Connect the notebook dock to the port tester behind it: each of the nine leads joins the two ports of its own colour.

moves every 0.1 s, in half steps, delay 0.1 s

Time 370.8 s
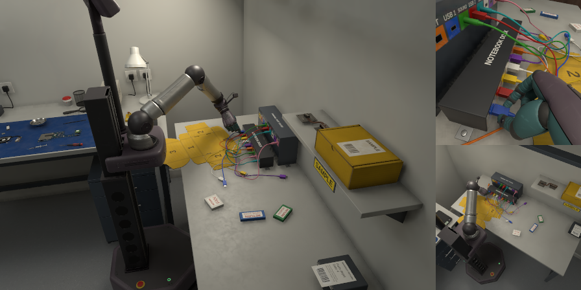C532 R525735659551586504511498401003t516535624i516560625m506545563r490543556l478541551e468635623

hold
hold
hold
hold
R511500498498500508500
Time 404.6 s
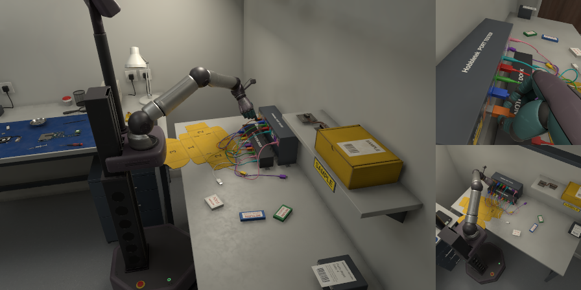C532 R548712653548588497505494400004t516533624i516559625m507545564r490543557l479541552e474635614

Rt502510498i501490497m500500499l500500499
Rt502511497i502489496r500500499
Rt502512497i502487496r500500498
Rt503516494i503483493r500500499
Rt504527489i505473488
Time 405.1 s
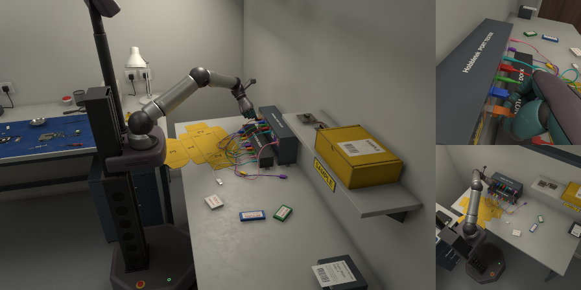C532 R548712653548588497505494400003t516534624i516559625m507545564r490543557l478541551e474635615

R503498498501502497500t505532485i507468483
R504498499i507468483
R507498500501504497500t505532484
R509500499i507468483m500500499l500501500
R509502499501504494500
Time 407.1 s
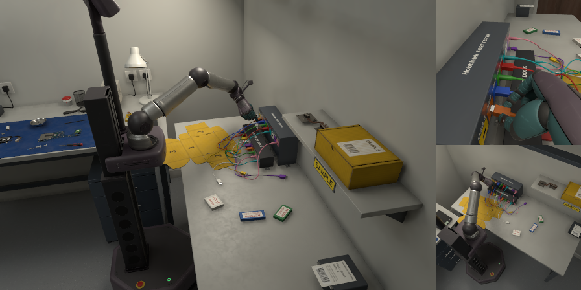C532 R549713654557582496500496400001t516536623i516559625m507545563r490543556l478542551e473636617

R518486498494500541500
R516488499493500536500
R512494497497500517500
R507502495502500492500t508531485
R502508496507500471500
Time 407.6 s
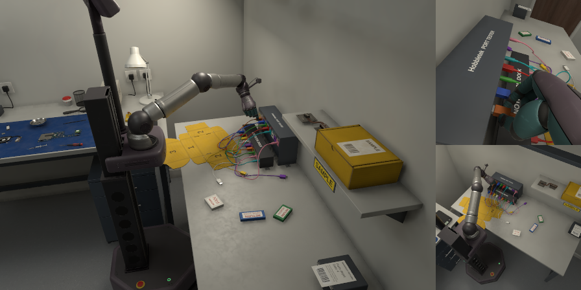C532 R550712654538592493501492400001t515536623i516559625m507545563r490543556l478542551e476643618

R501512494507500461500
R501514494509500457500
R504514495508500458500
R504514495506500469500
hold
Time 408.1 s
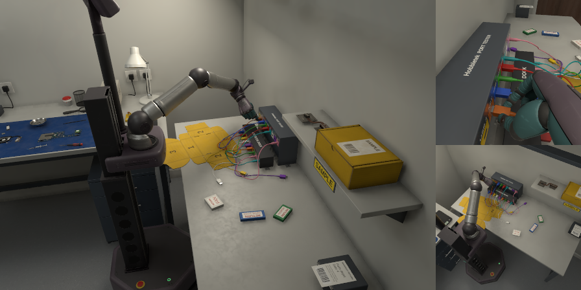C532 R549713654560580497500496400001t516536623i516559625m507545563r490543556l478542551e474637617

hold
hold
R509508496502500499500
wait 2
R512504497499500513500
R514500495495500525500
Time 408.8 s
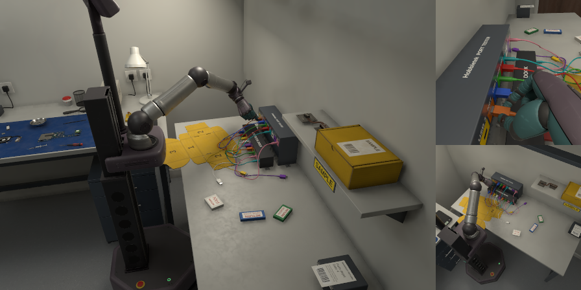C532 R549713654564577498500497400001t516536623i516559625m507545563r490543556l478542551e473636617

R515496497493500536500
R518494498494500541500
R519492496494500541500
R519492496496500539500
R517494496496500529500t509531485
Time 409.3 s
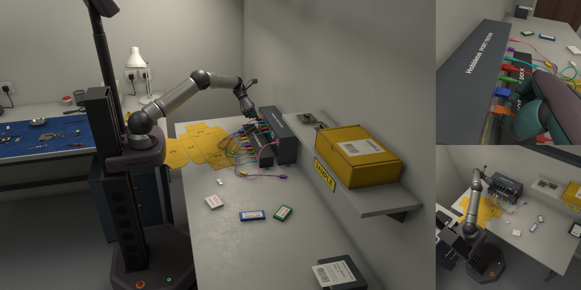C532 R550712654546589494501493400001t516536623i516559625m507545563r490543556l478542551e475640617

hold
hold
hold
hold
hold
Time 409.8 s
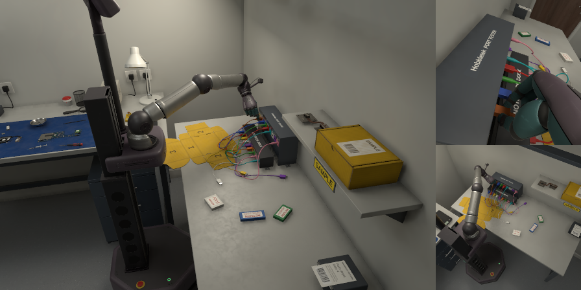C532 R550712654534594492502491400001t516536623i516559625m507545563r490543556l478542551e476645619

R507504495503500486500
R505506494505500472500
R504508492507500464500e489460491
R503510491507500464500
R506508491506502474500
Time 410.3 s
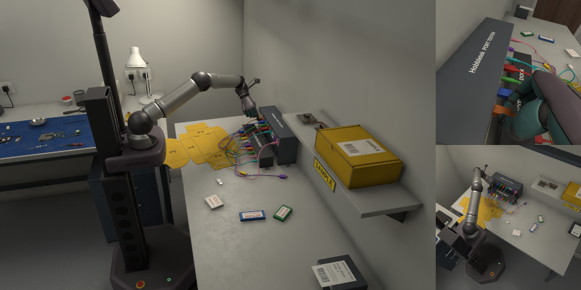C532 R550712654545589494502493400001t516535623i516559625m507545563r490543556l478542551e476642617

hold
hold
hold
hold
R505504494
R501504494
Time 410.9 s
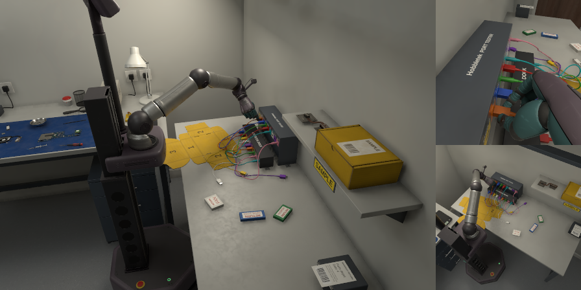C532 R550712654553585496501495400002t516535623i516559625m507545563r490543556l478542551e474638617

R495504496
R492504496500500500500t507524490i505475489
R492504496t502509497i501491497
Rt499499500i500501500
Rt499498500i500503500
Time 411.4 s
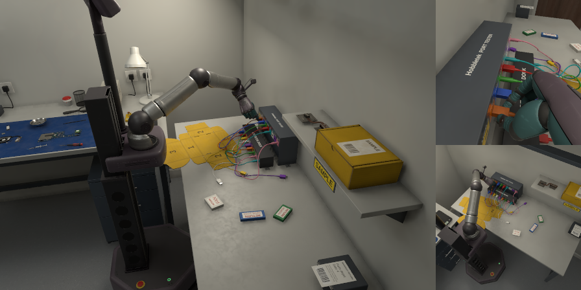C532 R550712653553585496501495400003t517534624i516559625m507545563r490543556l478542551e474637617

Rt499497500i499504500
hold
hold
R496490498i500501500m500500502r500499502l500499501
R493482497t499500500m500499507r500498506l501498505
R484468494503496501500m500500506r500498504l500499503
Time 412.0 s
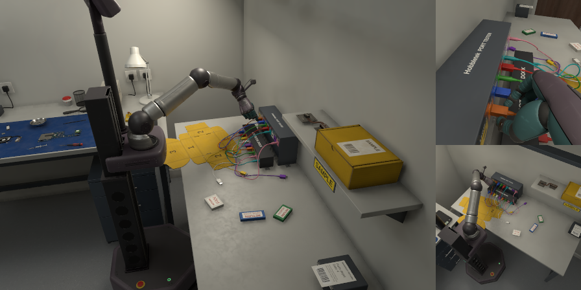C532 R549713653553585496501495400009t516530624i515563625m507545563r490543556l478542551e474637617

R472458490503490501500m500498505r500497504l501498505
R454454486505482504500t499500500m499498504r500498504l501499504
R441456485506476505500m499500505
R441466485506476505500
R452476487506480505500m500501502r500500502l500500502
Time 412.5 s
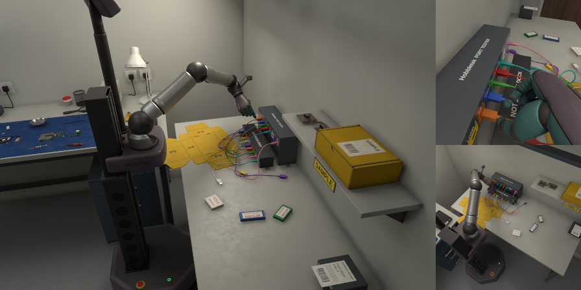C532 R544706652552586502508497400008t515530624i515564625m506542572r490539564l479539558e471626611

R470486492m500500501
Rr500501501
Rr500501501
R498498497500498500500
hold
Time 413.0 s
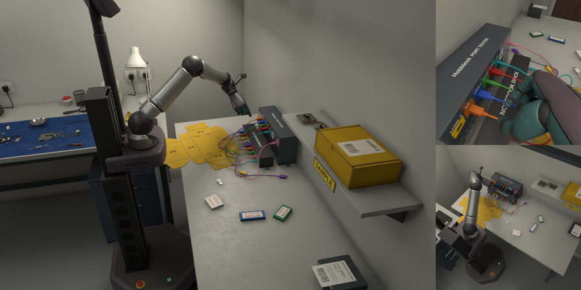C532 R538703651549587508517500401008t515530624i515564625m506543574r490540566l479539560e468619606

hold
hold
R489496491500502500500t500499501i500501500
R478494479500506500500t500497501i500502500
R456490460500512500500
R438488441500516500500t500497500i499504500
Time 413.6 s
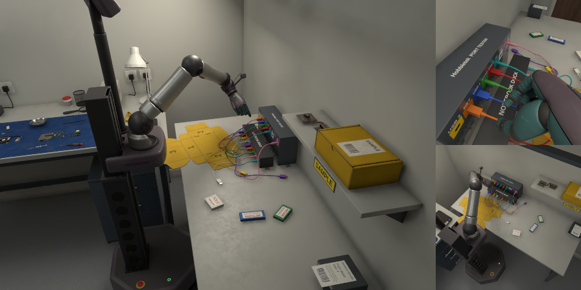C532 R537703650549587508517500401010t515529625i515564625m506543574r490540566l479539560e468618605

R420486422500524500500
R408486405500530500500t500497500
R405490393500536500500
R410496382500540500500i500501500
R418504377500546500500
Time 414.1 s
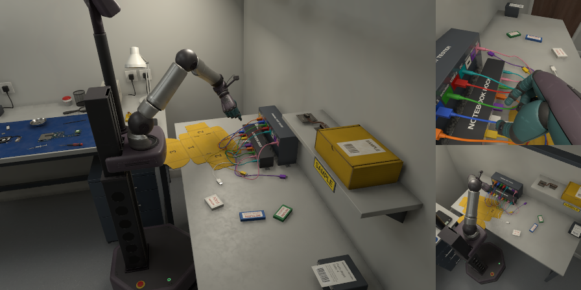C532 R522701636550586501501500400016t515525625i515568625m506543574r490540566l479539560e462608598

R425510370500550500500
R428514367499552503500
R430514366499552503500
R432514365499552503500
R433516367500552500500
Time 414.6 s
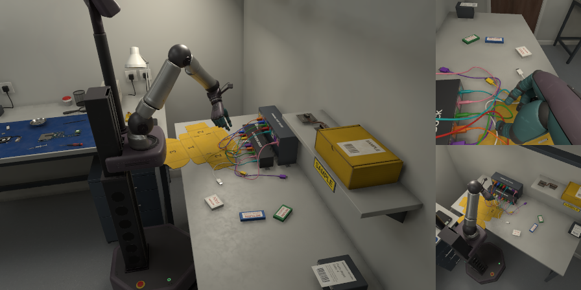C532 R508702611548587485470500405017t515525625i515569625m506543574r490540566l479539560e456601589

R437522369500552500500
R441530371500552500500
R448548378500550500500
R457564384500550500500
R467584392500548500500
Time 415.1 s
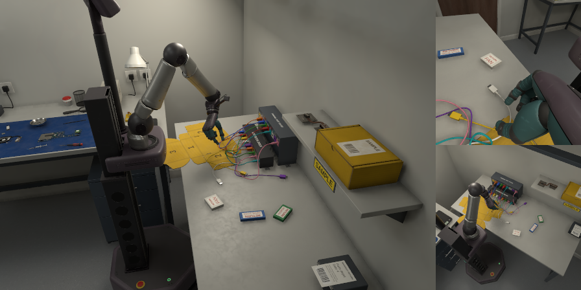C532 R495708585540586470439500420017t515525625i515569625m506543574r490540566l479539560e453598581

R474598399500546500500
R479600410500540500500
R482590420500536500500
R487570439500528500500
R489550456501520502500
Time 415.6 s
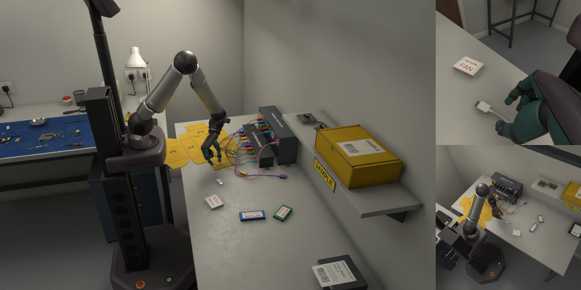C532 R490725565529586459419500442017t515525625i515569625m506543574r490540566l479539560e465606576

R495528475
R495514486
R498504494500502500500
hold
hold
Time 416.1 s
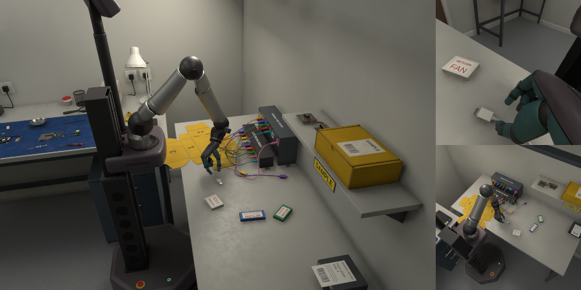C532 R489732560525587457414500449017t515525625i515569625m506543574r490540566l479539560e469610574

hold
R503504493
R509512484500502500500
R517524471500504500500
R521532466
R517536469500504500500
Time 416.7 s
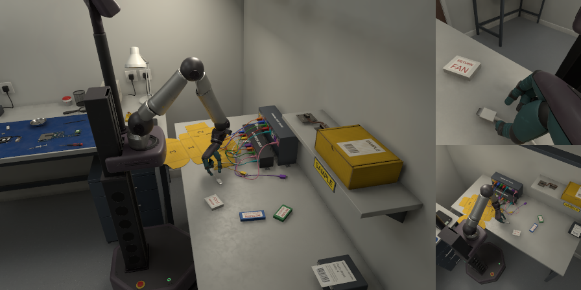C532 R490734558525587456413500450017t515525625i515569625m506543574r490540566l479539560e471612573

R510536479
R505530489
R499522496
R501512497
R499506498
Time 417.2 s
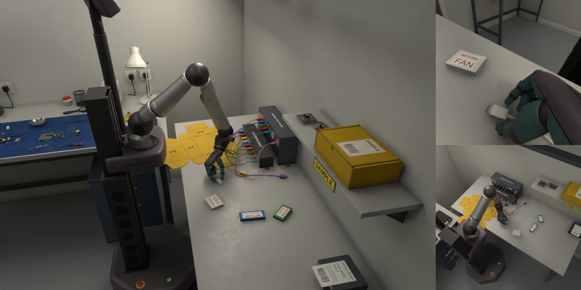C532 R493740554524587456412499452017t515525625i515569625m506543574r490540566l479539560e476617572

hold
hold
Rt499506500i500495500
hold
Rt499506500i500495500
Rt499507499i500494500
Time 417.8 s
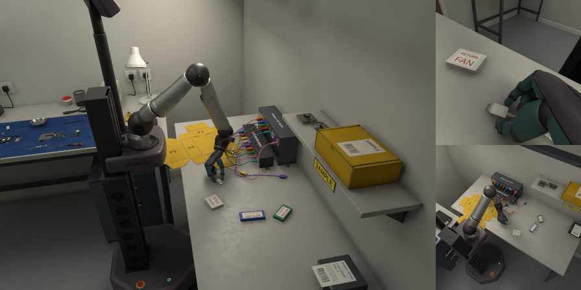C532 R493741554524587456412500452012t516527625i515565626m506543574r490540566l479539560e476617572

Rt499507499i501494500
Rt499504500i501496500
Rt499507498i501494498r500500499l500500499
Rt500513496i502488496m500500497r500500497l500500497
Rt500517494i502484494l501500497
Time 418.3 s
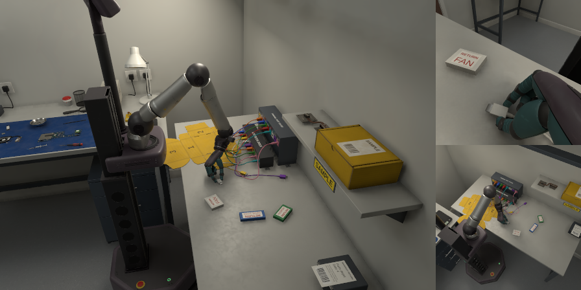C532 R493741554524587456412500452007t516530625i516562626m506543574r490540566l479539560e476617572

Rm500500497r500500497
R496498498t500517494i502483494m500500497r500500497l501501498
R497494499m500500497l501500498
R497488499m500500497r500500497l500500498
R499480498t501512497i502488496m500500497r500500497l500500498
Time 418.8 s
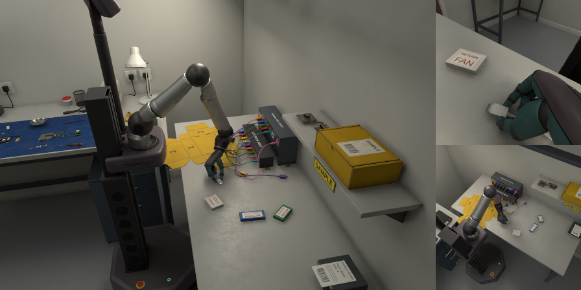C532 R493741554524587456412500452006t516531624i515561626m506544569r490540561l479540556e476617572

R499476498t500508498i501492498m500500497l500500498
R499474498m500500497r500501498l500501498
R499480498t501509498
Rm500501498
R497494499m500501499r499501499l500501499
